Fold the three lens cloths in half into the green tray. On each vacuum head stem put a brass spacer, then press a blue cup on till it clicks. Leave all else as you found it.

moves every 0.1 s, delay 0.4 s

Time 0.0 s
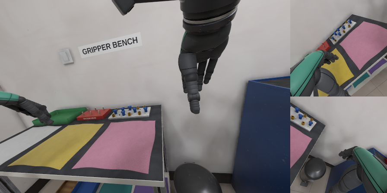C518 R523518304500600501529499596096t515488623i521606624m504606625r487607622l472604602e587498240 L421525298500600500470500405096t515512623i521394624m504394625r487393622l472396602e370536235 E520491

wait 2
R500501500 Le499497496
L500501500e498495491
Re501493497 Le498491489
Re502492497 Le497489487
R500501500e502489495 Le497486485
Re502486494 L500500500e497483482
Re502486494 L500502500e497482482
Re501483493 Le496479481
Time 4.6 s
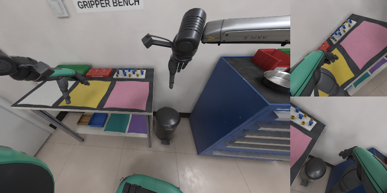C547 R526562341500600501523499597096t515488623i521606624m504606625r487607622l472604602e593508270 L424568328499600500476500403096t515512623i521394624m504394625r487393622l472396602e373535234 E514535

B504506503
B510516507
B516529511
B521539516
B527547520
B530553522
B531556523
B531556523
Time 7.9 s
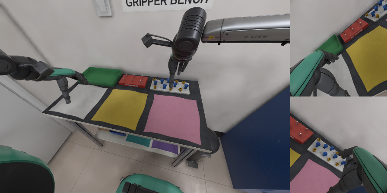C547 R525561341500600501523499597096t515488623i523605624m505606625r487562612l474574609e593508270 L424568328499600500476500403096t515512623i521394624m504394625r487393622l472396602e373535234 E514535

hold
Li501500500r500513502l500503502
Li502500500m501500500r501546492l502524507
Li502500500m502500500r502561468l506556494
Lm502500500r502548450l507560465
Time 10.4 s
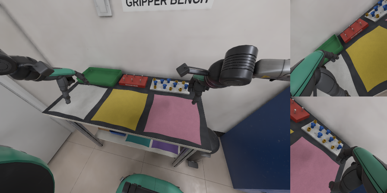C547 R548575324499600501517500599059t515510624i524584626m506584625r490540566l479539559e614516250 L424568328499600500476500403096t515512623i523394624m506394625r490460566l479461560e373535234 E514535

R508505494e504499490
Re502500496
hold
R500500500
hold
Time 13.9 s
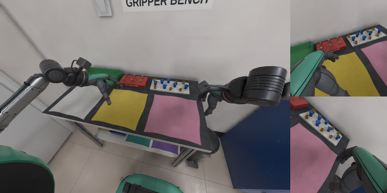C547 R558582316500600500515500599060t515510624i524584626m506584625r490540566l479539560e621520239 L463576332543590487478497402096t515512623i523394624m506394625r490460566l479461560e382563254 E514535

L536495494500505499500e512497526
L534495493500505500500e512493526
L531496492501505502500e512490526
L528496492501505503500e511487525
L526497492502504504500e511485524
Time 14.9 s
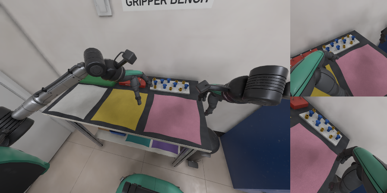C547 R558581316500600500515500599060t515510624i524584626m506584625r490540566l479539560e621520238 L498572326538590479461495408096t515512623i523394624m506394625r490460566l479461560e394559282 E514535

L506502499504501507500e506477512
L503503500504500507500e506477510
L501503501504499507500e506478509
L499502503504498508500e507478509
L497502505504498507500e505478506
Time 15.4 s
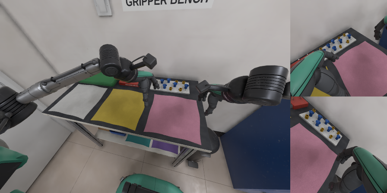C547 R558581316500600500515500599060t515510624i524584626m506584625r490540566l479539560e621520238 L503573324527594482458494409096t515512623i523394624m506394625r490460566l479461560e399548292 E514535

L495502506504498506500e504479504
L494502506504498506500e502481503
L493502506504497506500e504483503
L493500506504497505500e502483501
L493500506504498505500e500484500
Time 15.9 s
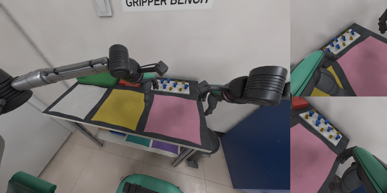C547 R558582316500600500515500599060t515510624i524584626m506584625r490540566l479539560e621520238 L503576326514598490461496408096t515512623i523394624m506394625r490460566l479461560e402537296 E514535

L493500505503498504500e501487500
L493500505502498504500e501490500
L494500504502498503500e502493500
L496499504502498502500e501492500
L497500502501499502500e500494500
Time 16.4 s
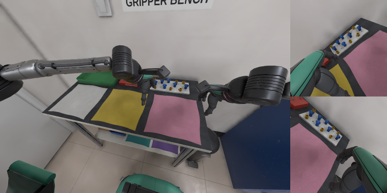C547 R558582316500600500515500599060t515510624i524584626m506584625r490540566l479539560e621520239 L499577330504600497465499406096t515512623i523394624m506394625r490460566l479461560e403528297 E514535

L498499502501499501500
hold
hold
hold
R500503500 L502503499t500496501i500507501m500504500
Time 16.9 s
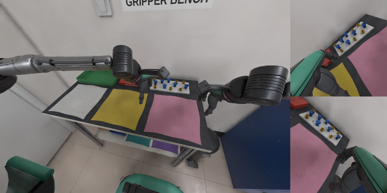C547 R558581316500600500515500599060t515510624i524584626m506584625r490540566l479539560e621520238 L496577331500600499468500405096t515512623i523394624m506394625r490460566l479461560e403523297 E514535

R500506499 L505507498t500491501i500513501m500509500
R500509499 L508510498t500489501i501514501m500512500
R500510500 L509511497t500487500i501511500m500512500
R500512500 L510514497t500488500i500504500m500512500
R500514500 L510516497t500495500i500504500m500505500
R500517500 L510519497500501500500t500495500i500504500m500505500
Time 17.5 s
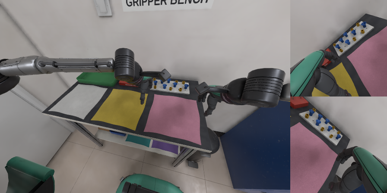C547 R558583316500600500515500599060t515510624i524584626m506584625r490540566l479539560e621520239 L497579331500600500469500405088t515505624i523405626m506400625r490460566l479461560e404524298 E514535

R500518500 L510521497t500494500i500503500m500502500l500500499
R500518499 L508522498t501478498i499509500m500510499r500500497l500500498e511506506
R500517499501500500500 L507522498t500496500i500502500m500503500r500500499l500500499
R500517499 L505521498t499506500i500499500m500499500r500500501l500500501
R500515500 L504520498
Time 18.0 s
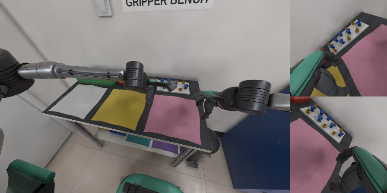C547 R558591316500600499515501599060t515510624i524584626m506584625r490540566l479539560e621523240 L503587330500600500468500405063t515492624i524415626m506414625r490460566l479461560e409527301 E514535

R500513500 L503517499t500506500
R500511500 L502515499
R500510499 L501513499
R500508499 L501510500
R500504500 L500506500
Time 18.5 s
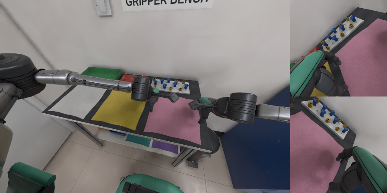C547 R558599316500600500515500599060t515510624i524584626m506584625r490540566l479539560e621526242 L506598329500600500468500405059t515490624i524417626m506416625r490460566l479461560e413531304 E514535

hold
hold
hold
R499501500 L500501500
R499504501 L501504500501499501500
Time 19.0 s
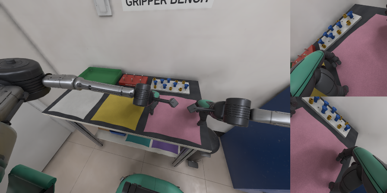C547 R558603316500600500515500599060t515510624i524584626m506584625r490540566l479539560e620528242 L506603329500600500468500405060t515491624i524416626m506416625r490460566l479461560e415534304 E514535

R499505502500499500500 L501506500
R500504501 L500505500
R500503500 L500504500
R500504499 L500504500
L500504500
R500503500 L500504500
Rm501501501 Li500499500
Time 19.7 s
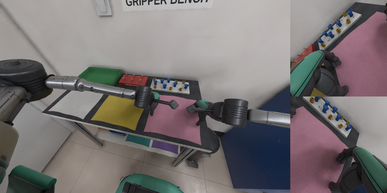C547 R557605316500600500514500599059t515510624i524584626m506584625r490540566l479539560e620529243 L506605329499600501469500405060t515491624i524416626m506416625r490460566l479461560e416535305 E514535

hold
Rm501502501
hold
R500503499499500500500t500505500i500498500m500498500 L500503500t501495500i500501500m500502500
Rt501514499i499493499m500494499r500500498l500500498 Lt501486499i500506499m500506499r500500498l500500498
Rt501523497i499489499m500489498r500500497l501500497 Lt502477497i500511499m500511498r500500497
Rt501522497i499489499m500488498r500500497 Lt502475497i499512499m500510498r500500497l501500497
Ri500491499m500491499r500500497l501501497 Lt502479497i499510499m500509499r500500497
Rt500504499i500492499m500495500r500500497 Lt499513502i500497501m500495502r500500502l500500502
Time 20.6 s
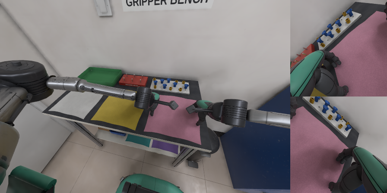C547 R558605317500600501514499599059t515510624i524584626m506584625r490540566l479539560e620529244 L506606329500600501469501405060t515491624i523416626m506416625r490460566l479461560e416536305 E514535

Rt499482503i501505501m500509502r500500502l500500502 Lt498520503i501493501m500492502r500500502l500500502
R500499499500500500500t499480503i500507501r500501504l500498503 L500500500500500500500i501492500r500500502
R500500500i500508501l500499503 L500500501t499512501i501492500r500500501l500500501
Rt500491500r500500502l500500502 Lt500510500i500497500
Rt500494500i500500499 Lt500509500i500501500
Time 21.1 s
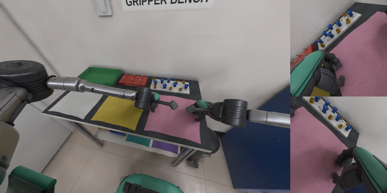C547 R557605317500600501514499599025t516533622i524575625m506570623r490540562l479540555e620529243 L507606329500600501469501405028t516469622i523425625m506427624r490460563l479461557e416536305 E514535

Rt500494500i500499500 Lt500508500i500503500
hold
Ri500499500m501501500
Rt500498500 Lt500503500
R500500500t500494500i500504500m501507501 L500499499t500507500i500495500m500495500
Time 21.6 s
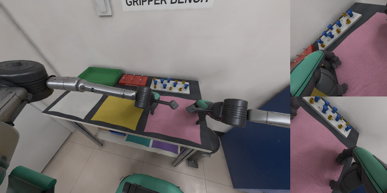C547 R557605317500600501514499599052t515513624i524582625m506580625r490541566l479539559e620529243 L507606330500600501469501405054t515487624i524417625m506420625r490460566l478461559e416536305 E514535

R500498499i500505500m500508501 L500497499t500508500
R499496499t500494500m500508501 L499496498499500500500
R499496499t500501500i500501500 L498496496t500499500
R499498498499500500500m500499499 L498498494t500496500
R499499497t500503500m500497499 L498499494
R499499497 L498500495t500497500
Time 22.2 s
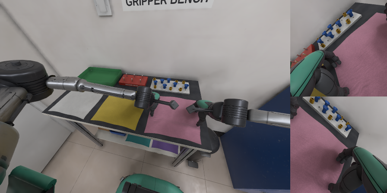C547 R558604316500600501514499599065t515506624i524585625m507586626r490540566l479539560e620529243 L507605329500600501469501405066t515496624i524415625m506416625r490460566l478461559e416536305 E514535

hold
hold
hold
R500501500 L500501500
R500505500500501500500 L500504500
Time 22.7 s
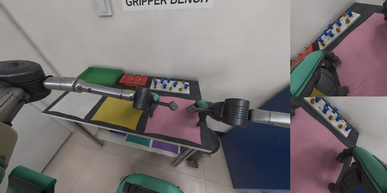C547 R557604315500600500514500599063t515508624i524585625m507586625r490540566l479539560e620529243 L506605326500600500469500405063t515492624i524414625m506415625r490460566l478461559e414536304 E514535

R500507499 L500507500
R501506499 L500507500
R501506499500500500500 L500506500
hold
R501505500m499500501 L499505500m501499500
Lm501499501
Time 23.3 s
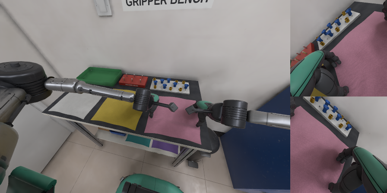C547 R557605315500600500515500599062t515508624i524585625m507585625r490540566l479539560e620529244 L506606327500600500469500405062t515492624i524415625m506416625r490460566l478461559e415536305 E514535

L500504500500501500500m501499501
Rt500501500 L500504500
Rt500504500i500499500m500499500 Lt500496500i499502500m500501500
R501504499t501517499i500492500m500492500r500500498l500500498 Lt500487500i499507500m500505500r500499499l501500499
Rt502529496i499486499m500486498r500500497 Lt501477498i499511500m500510499r500500497l501500497
Rt502533494i499484498m500484497l501500497 Lt501474497i499512499m500512498
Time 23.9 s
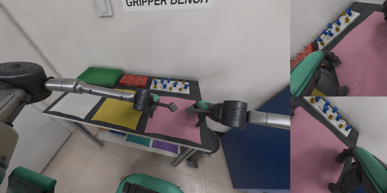C547 R557605316500600501514499599063t515508624i523585625m506585625r490540566l479539560e620529244 L506606327500600500468500405062t516492624i524414625m506415625r490460566l478461559e415537305 E514535

R501505500i499484497m500487497r500500497 Lt502467493i499515498m500514497r500500497l501500497
Rt499480503i500503500m500508502r500500502l500500502 L499503500t501481495i499515498m500510498r500500497l501500498
Rt498473505i501507501m500512503r500500502l500500502 L499503498t500497500i500511499m500505500r500500497l500500498
R500499499500500500500i501509501 L500500499500500500500t499503502i500510499m500503501r500500497l500500498
Rt499485501i501508501m500506501r500500502l500500501 Lt500502502i500508500m500504501r500500497l500500498
R500501501t500489501i500503501 Lt500498500i500507499m500504500l500499498
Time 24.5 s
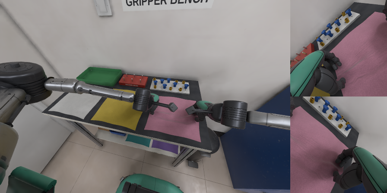C547 R557605316500600501515499599021t517537620i523576625m506571622r490540563l479539557e620529243 L506606327500600501468501405033t516471622i523422625m506426623r490460563l479461557e414537304 E514535

Rt500492500i500499500m500501500 Lt500496499i500505499m500505499r500499498l500499498
Lt500495499i500505499m500504499
Rt500494500i500498499m500499500 L500499500t500500501i500501501m500502501l500499499
Ri500499500 Lt499519504i501489502m500490503r500500506l500501506
Lt499525504i501483502m500484503
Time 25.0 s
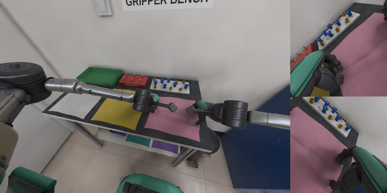C547 R557605316500600502515498599054t515514624i524584626m506581625r491540566l479539559e620529243 L506606327501600501468501405010t516461621i523436624m506436623r491460558l479460553e414537304 E514535

Rt500498500 Lt499524502i500482501m500482501l500501504
Rt500499500 Lt499516500i500487500m500487500r499500502l500500502
Lt500512500i500494500m500491500r499500502l500500502
Rt500500501 Lt500509500i500499500m500498500
Rt500501501 Lr500500502
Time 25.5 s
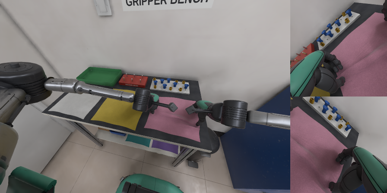C547 R557605316500600501515499599057t515510624i524581625m506581625r491540566l479539559e620529243 L506606327501600501468501405027t515473624i524431625m506431625r491460562l479461556e414537304 E514535

Lm500501500
Rt500501500 Lt500502500
Lt500501500
R501501500t500497499i500503500m500504500 Lt500504500i500497500m500497500
R500499500499500500500
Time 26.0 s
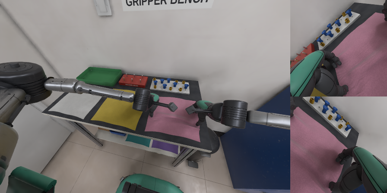C547 R557605316500600501515499599056t515510625i524581625m506581625r491540566l479539559e620529243 L506606327500600501468501405056t515489624i524419625m506418625r490460565l478461559e414537304 E514535

R500498499 L500499499
R500497498 L500498499
R499497497t500501500 L500497500499500500500t500501500
R499498496 L500497500t500498500
R499499497 Lt500497500
R499500498
Lt500498500
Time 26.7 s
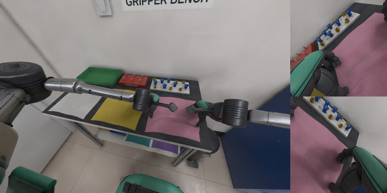C547 R557604315500600500515500599061t515508624i524584625m506584625r491540566l479539559e620529243 L506606327500600501468501405063t515494624i524416625m506416625r490460566l478461559e414536304 E514535

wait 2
R500501500 L500501500
R500504500 L500504500500499501500
R500506501 L500506499
R500505500 L500506499501500500500
R500505499 L499506499
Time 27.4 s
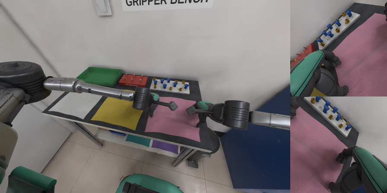C547 R557604314500600500515500599060t515509624i524584625m506584625r491540566l479539559e620529242 L506605327500600500468500405060t515491624i524416625m506416625r490460566l478461559e414536304 E514535

Ri500502500 L499505500
R500505500
Rm500501501 Lt500500501
R500504500t501500501 L499504500
Ri500502500
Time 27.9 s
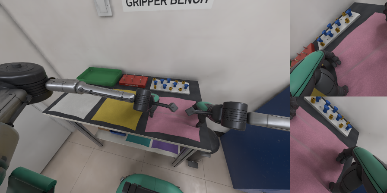C547 R557605315500600501515499599059t515510624i524583625m506584625r491540566l479539559e620530243 L506606327500600501469501405060t515491624i524416625m506415625r490460566l478461559e415537305 E514535

Rt501505500i500495500m500496500 Lt500495500i500505500m500505500
Rt501504500i500495500m500495500 L499504500t500496500
R500503499i500495500 Li500505500
Rt501505500i500495500 Lt500496500i500505500m500505500
R500504499i500495500m500495500 Li500505500m500505500
Ri500495500 Lt500495500i500505500m500505500
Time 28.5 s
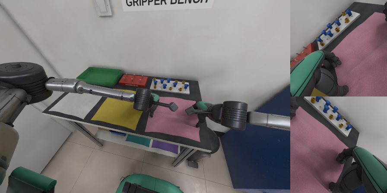C547 R557605315500600501515499599059t514509625i524584625m506583625r491540566l479539559e620530243 L506606327500600500469500405059t515490625i524417626m506416625r490460566l478461559e415537305 E514535

Ri500495500m500495500 L499503500i500506500m500505500
Rt500505500i500495500 Lm500505500
Ri500494500m500495500 L500504501t500495500i500506500m500505500
Rt500505500m500495500 Lt500495500i500506500m500505500
Rt501500500i500499500m500495500 L499504500t500499500i500507500m500505500
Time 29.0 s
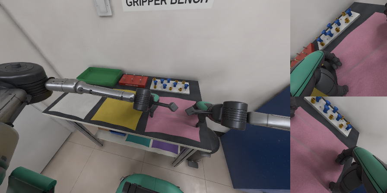C547 R557605315500600501514499599054t515510624i524578626m506580625r491540566l479539559e620530243 L506606327500600500469500405052t515490625i524422626m506424625r490460566l478461559e415537305 E514535

Rm500495500 Li500507499m500505500
Rm500495500 Li499503499m500505500
Rm500495500 Lm500505500
Rm500495500 Lm500505500
Rm500495500 Li500499500m500505500
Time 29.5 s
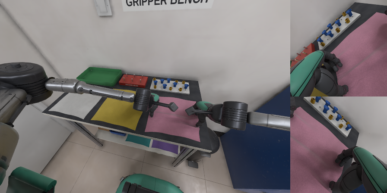C547 R557605315500600501515499599049t514512625i524577626m506573625r491540566l479539559e620530243 L506606327500600501469501405046t515490625i524425626m506432625r490460566l478461559e415537305 E514535

Rm500495500 Lm500505500
Rm500495500 Lm500505500
Rt501509499i499495499m500496498r500500499 Lm500506500
R500504498t502528495i499486497m500488495r499500497l500500498 Lt501481498i500507499m500507497r500500499l501500499
Rt504545486i498478494m499481491l501500497 Lt503462491i499516496m499515492r500500497l501500497
Rt505545482i498475493m499481491r500500497 Lt505448481i497524492m498521487
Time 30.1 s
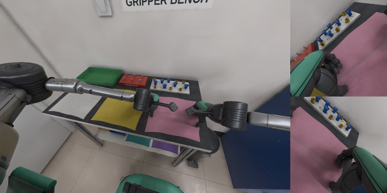C547 R557605315500600501514499599046t515511624i524577626m506567626r491540566l479539559e620530243 L506606327500600501469501405041t515490625i523428625m506439626r490460566l478461559e415537304 E514535

Rt503528487i498482495m499484494r500500497l501501497 Lt505457482i497520493m499518491r500500497l501500497
R500502500i498485496m500485495r500500497 L500501501500500500500t502477488i498514495m499514494r500500497
Rt503524488i498484495m499483493r500500497l500500498 L500501500t503476488i499515495m499514494l501499498
R500503499499500500500t502527485i498482493m498482491r500500497l500500498 L500503500t503474486i499516494m499515493r500500497l500500498
R501504499t502528484i498481492m498480490l500500498 Lt503472485i498517493m498515492l500500498
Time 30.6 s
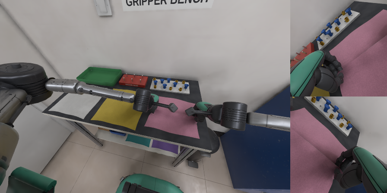C547 R557606314500600500514500599000t517543618i523559622m505553620r490540563l479539557e620530243 L506607327500600500469500405000t517458618i522444621m506453619r490460563l479461557e415537304 E514535

Rt503530483i496481492m498479489r500501497l500501498 Lt502471484i496519493m498515492r500499497l500500498
Rt502532482m498478488 Lt502470483i496520492l500499498
Rt502534480i491484493m498479487l500501499 L501505499t503468482i495521491m498513491r500499498
Rt502533481m498483490r500501499l500501499 L501505498t502467481r500499499l500499499
Ri493482492 Li494522490l500499499
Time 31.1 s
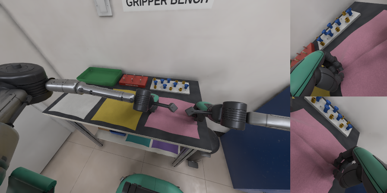C547 R557605315500600500514500599000t520540620i528553623m506550624r490540559l479540553e620530244 L506607327500600501469501405000t518458620i523445623m505460620r490460559l479460553e415537305 E514535

R503505500i498478490r499502499 L501504499t502466480r499499499
R503505500t503533480i499477489 Lr499499499
Ri497477489 Li493523489r500499499
R501504500t501534479i496477489 Lt502467480m499505496r500499499
Lm500500501
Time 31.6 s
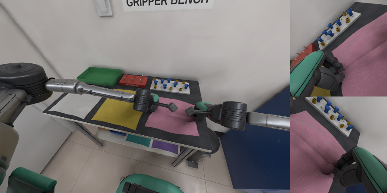C547 R557605315500600500514500599000t519543621i521556624m505538620r490542556l478541551e620530244 L506606328500600501469501405000t520458621i525446625m505464620r490459557l478459551e415537305 E514535

R500504500i495477489 Lt503469480i493524488
Rt501535479 L501504499m500499500
hold
R499503500i494476488
Rt501535478
